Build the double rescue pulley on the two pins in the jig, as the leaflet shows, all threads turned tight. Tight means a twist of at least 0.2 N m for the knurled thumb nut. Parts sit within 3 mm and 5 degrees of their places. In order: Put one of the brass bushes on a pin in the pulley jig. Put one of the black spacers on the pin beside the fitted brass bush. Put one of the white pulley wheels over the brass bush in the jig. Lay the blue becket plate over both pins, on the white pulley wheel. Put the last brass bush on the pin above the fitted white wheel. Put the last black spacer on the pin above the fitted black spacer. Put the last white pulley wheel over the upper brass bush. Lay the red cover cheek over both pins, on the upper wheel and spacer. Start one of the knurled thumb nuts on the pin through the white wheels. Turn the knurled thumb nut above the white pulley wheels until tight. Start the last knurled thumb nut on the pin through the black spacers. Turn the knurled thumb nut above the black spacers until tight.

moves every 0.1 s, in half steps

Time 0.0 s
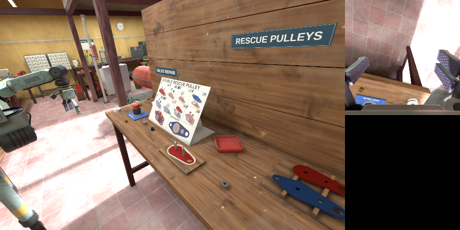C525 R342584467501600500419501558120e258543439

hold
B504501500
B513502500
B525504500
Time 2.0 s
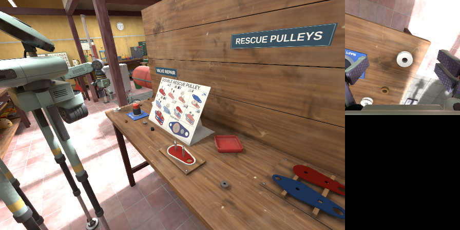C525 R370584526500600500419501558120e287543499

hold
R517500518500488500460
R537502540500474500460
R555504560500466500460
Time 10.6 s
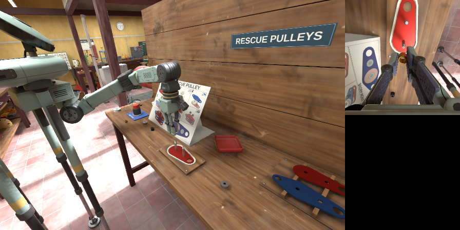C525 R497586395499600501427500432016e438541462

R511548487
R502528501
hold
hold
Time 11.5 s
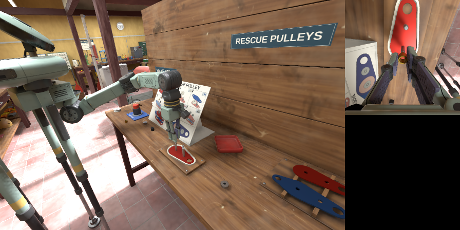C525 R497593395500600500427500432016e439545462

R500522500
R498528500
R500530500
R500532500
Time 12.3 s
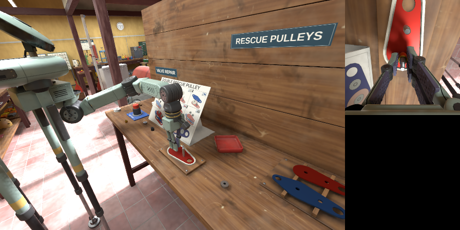C525 R497605395500600500427500432016e440550464

R500514500
R500510500
hold
R500502500
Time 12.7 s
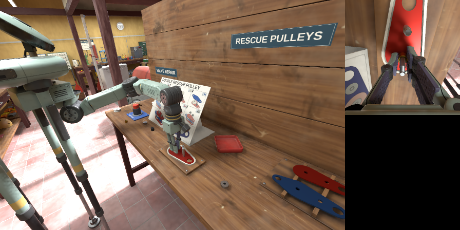C525 R497607395500600500427500432016e441551465

hold
hold
R500500500500500500512
hold
hold
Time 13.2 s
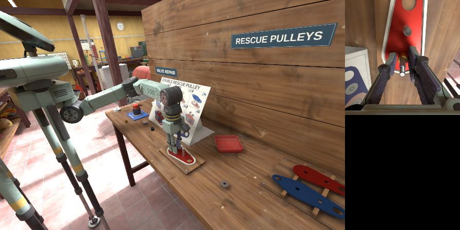C525 R497607395500600500427500432028e441551465

hold
R500484500500500500513
R500458500
R500430500500504500500
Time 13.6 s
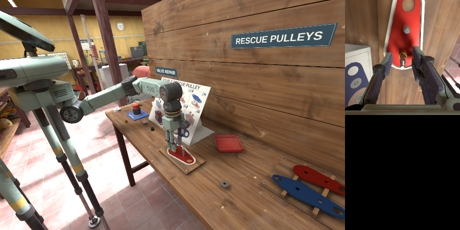C525 R497601395500600500426500432041e440549464

R499406502500512500500
R493400512500520500500
R483404531500524500500
R469426557500526500500
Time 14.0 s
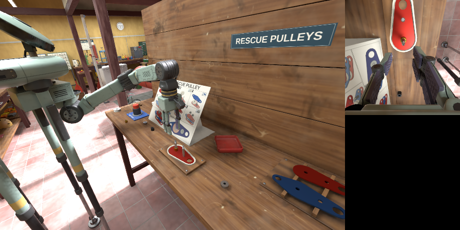C525 R495581399501600500417500444041e437541464

R457460583500526500500
R450486595500526502500
R448498598500526502500
R448502598500526502500
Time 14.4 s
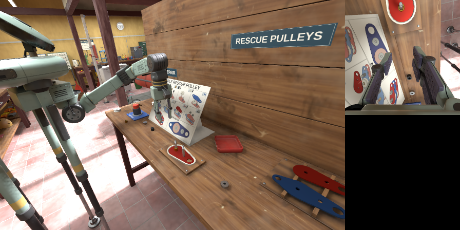C525 R485577419501600500408501461041e429537484

R446502598500528502500
R447502600500528502500
R448502598500526502500
R447502600500526502500
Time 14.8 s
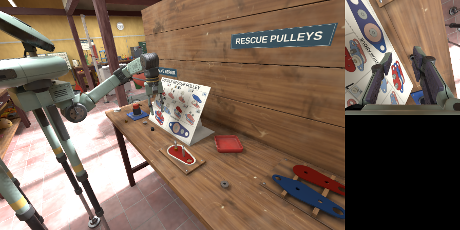C525 R473577440501600500402501480041e417539504

R445502601500526502500
R446502598500526502500
R448502598500526502500
R448502598500526502500e417508556
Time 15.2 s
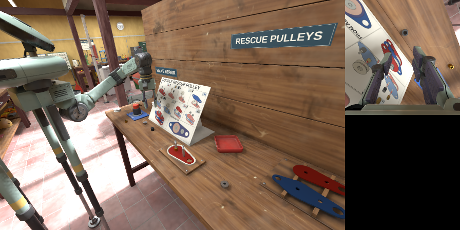C525 R462577461501600499400501500041e402544520

R448502598500526502500e409500550
R445502601500528502500e401490542
R448502598500528502500e408502536
R448502598500526502500e406502530
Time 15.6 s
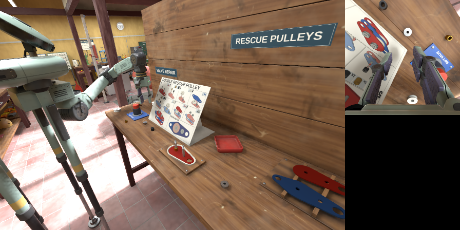C525 R451578482501600499402501520041e381544529

R446502598500526502500e409504523
R449500600500526502500e407496515
R453500599500526502500e416498509
R462500602502526501500e432506507
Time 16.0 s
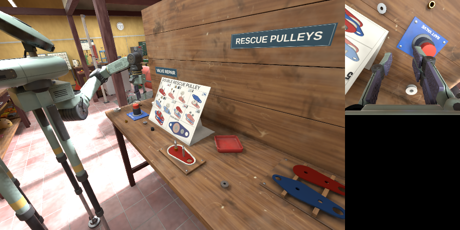C525 R441578504500600499408501539041e361544534

R475500605502526501500e444496500
R501500601500528502500e477494498
R535498590500528500500
R571500569502526500500
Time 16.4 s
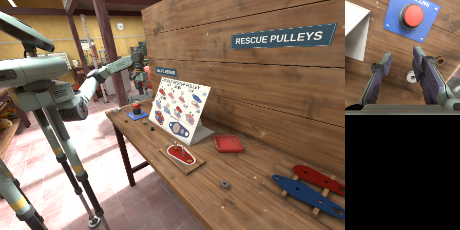C525 R443577525500600499417501556041e357545534

R597502539502526500500
R612502517502528500500
R613504506502526500500
R612516501502526500500
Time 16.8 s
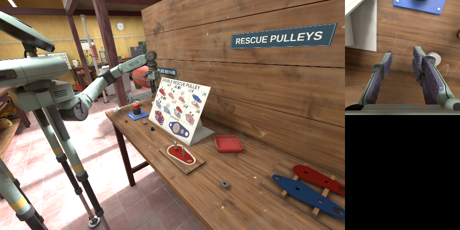C525 R466578529499600498430501571041e378546531

R602540497504528499500
R582566498503528497500
R553584499501526498500
R531584498501524498500
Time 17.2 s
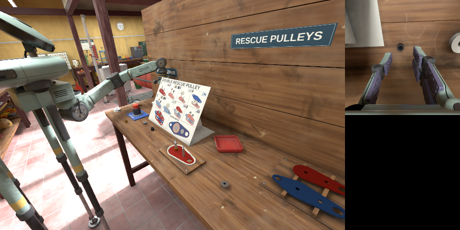C525 R480593529499600499445500584041e392552528

R516570496501520498500
R505542497500514500500
R500518498500506500500
R501504498
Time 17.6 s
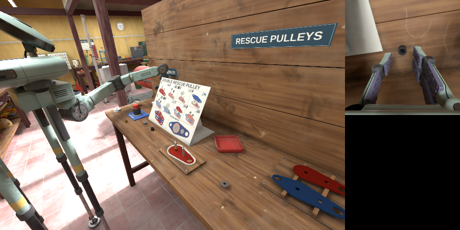C525 R481600529500600500452500588041e393557529

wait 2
R500500500
R500502500
R498514500
R498530499
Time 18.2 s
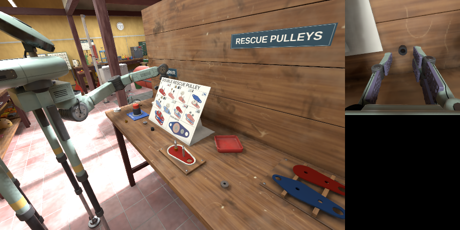C525 R481602529500600500452500588041e393558529

R500540498
R500540500500500500488
R500534500
R500524500
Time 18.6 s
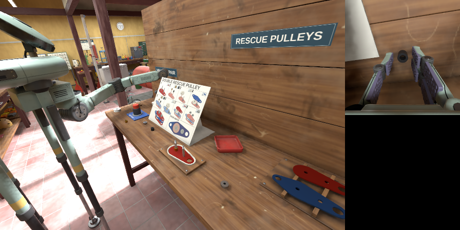C525 R481610529500600500452500588033e392562530

hold
hold
R500500500500500500484
hold
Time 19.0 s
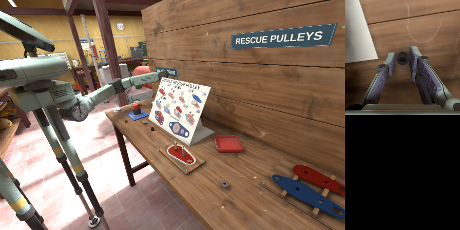C525 R481611529500600500452500588028e392563530

hold
hold
hold
hold
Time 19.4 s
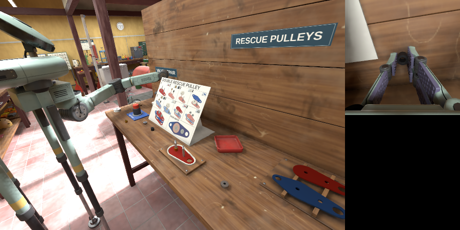C525 R481611529500600500452500588019e392563530

hold
hold
R500472500500492500500
R500442500500484500500
R498414499500478500500
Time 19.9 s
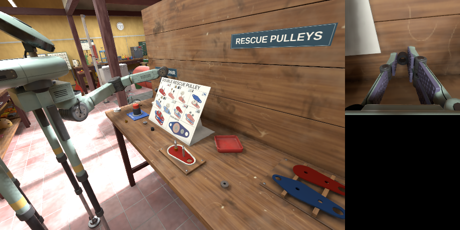C525 R481603529500600500445500584019e392560530

R491400498500476500500
R479396497500474500500
R462400495500474500500
R434428492500474500500
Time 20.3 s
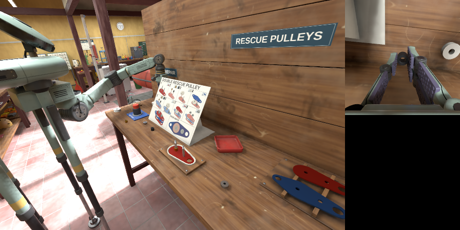C525 R475582528501600500430500572019e390548528

R411458490500474500500
R396484487498474500500
R392496482499474502500
R397502466499474502500
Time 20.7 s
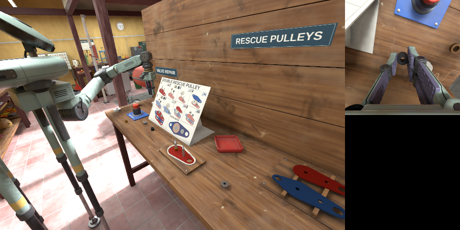C525 R453578524501600501418500557019e370545533

R407502449499472502500
R437502423499472502500
R472502404498474500500
R506502391498474500500
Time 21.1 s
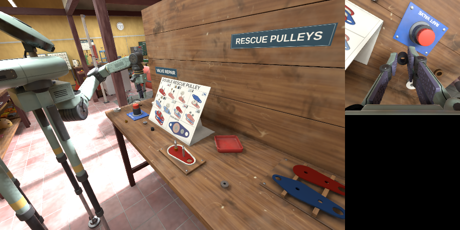C525 R442578507501600501408500539019e359542533

R527502394498474500500
R541502395498474500500
R548502397498474500500e579482480
R553500400498474499500e590494479
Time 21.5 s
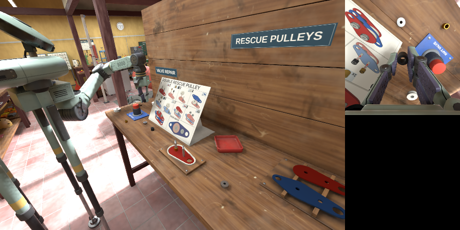C525 R451578485499600501402499521019e372536528

R554502404498474499500e586492472
R554500402500474498500e593504468
R553500400500474498500e593502460
R554500404500474498500e592506456
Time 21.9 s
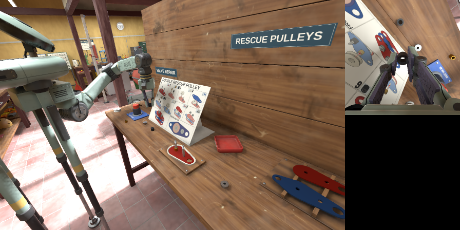C525 R462578464500600500400500501019e392535521

R553500406500474498500e589506451
R552502404500474498500e582498442
R554500402500474498500e576492433
R554498404500474498500e580510432
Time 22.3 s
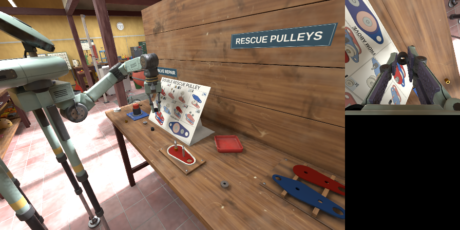C525 R474578443500600501402500482019e410535508

R552500404500474498500e575514429
R554502402498474499500
R554500404500474498500
R553498406500474498500
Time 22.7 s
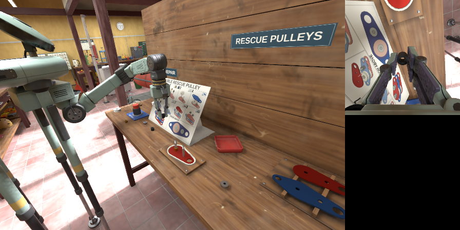C525 R485578422499600500407499463019e425536491

R554500404500472498500
R554500404500474498500
R552500404500474498500
R554504404500474498500
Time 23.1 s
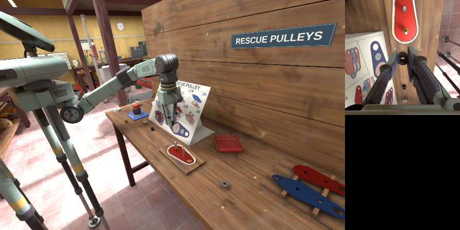C525 R496578401499600500416499445019e435537468

R553512408499474496500
R549532415499474496500
R539550434501474498500
R525556461500478498500
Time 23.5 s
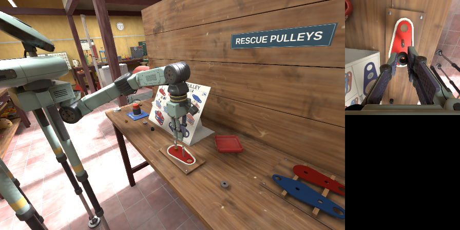C525 R505586385499600500428500430019e439543445

R513548486500484498500
R504528501500492498500
hold
hold
hold
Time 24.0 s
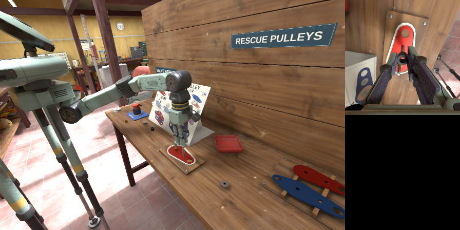C525 R505591384500600500432500427019e440545444

R500504500
R500510500
R500514500
R500516500
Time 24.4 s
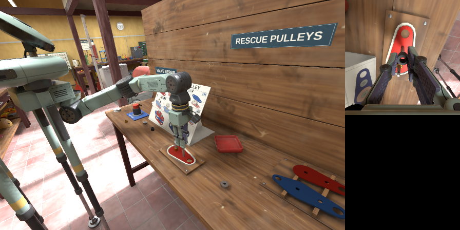C525 R505593384500600500432500427019e440546445

R500520500
R500526502
R500530502
R502534500
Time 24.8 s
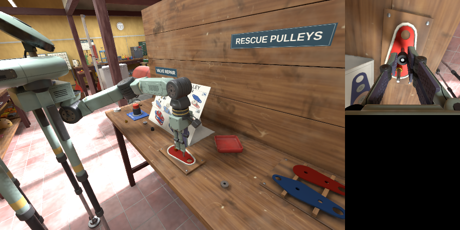C525 R505598384500600500432500427019e441548446

R502534500
R500534500
R500526500
R500520498
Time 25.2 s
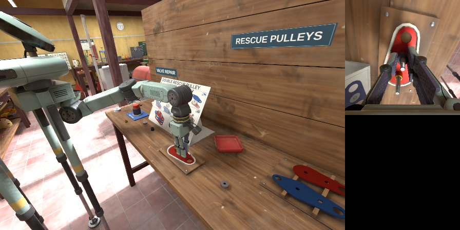C525 R506605384500600500432500427019e442551448

R498514500
R500512500
hold
R500502500
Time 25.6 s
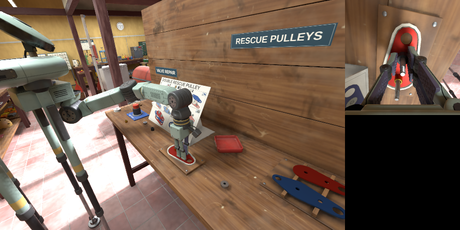C525 R506607384500600500432500427019e442552448

hold
hold
R500500500500498500512
hold
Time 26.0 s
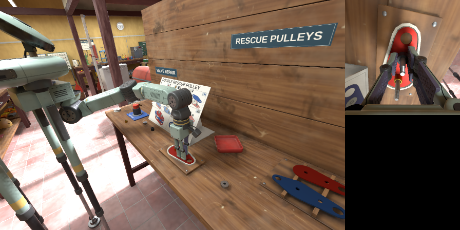C525 R505607384500600500432500426019e442552448

R500500500500500500500
hold
R500496500500500500540
R500472500500500500540
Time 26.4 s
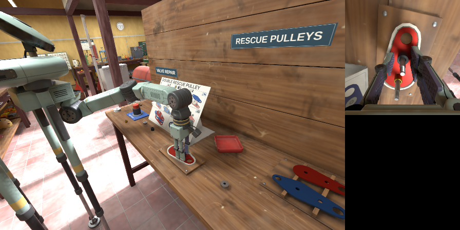C525 R505607384500600500432500426035e442552448

R500442500500500500540
R498414500500500500536
R497400503
R485402520
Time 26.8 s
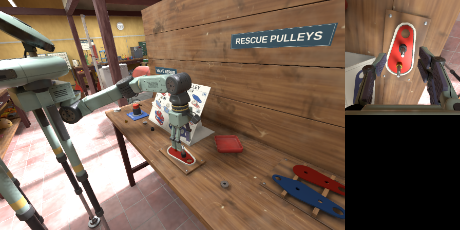C525 R505590384500600500432500426068e440545445

R470416543
R455446567
R441474583
R434494591
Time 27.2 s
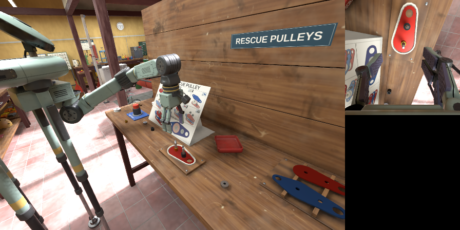C525 R496578397501600500432501426078e436536461

R432502591e466492618
R434502591e464508612
R436502590e460510603
R435502593
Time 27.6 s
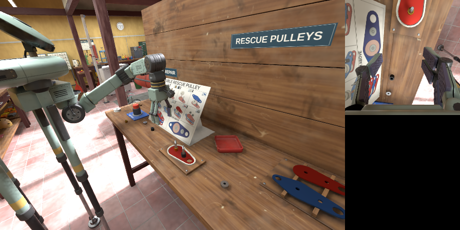C525 R482578416501600500432501426078e427536486

R432502591
R433502593
R433502593
R436502588
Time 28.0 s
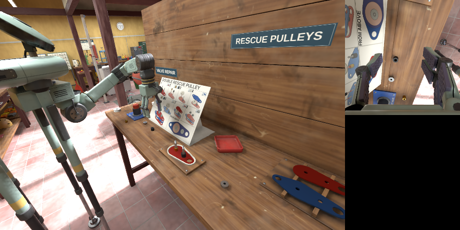C525 R468578436501600500432501426078e413536505

R434500591
R437500592
R438502596
R443502599e409514556
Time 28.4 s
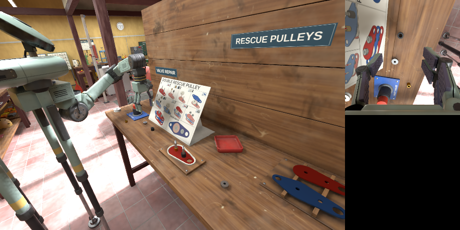C525 R455578456501600500432501426078e396539521

R451502599e407516550
R458500603
R465500606
R474502610e422520528
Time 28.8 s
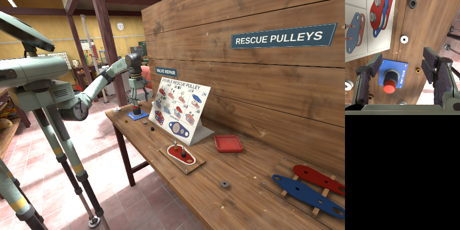C525 R446578478501600500432500426078e377544531

R482502608500500502500e430506516
R489500610e431486505
R495500613e445490504
R505500610
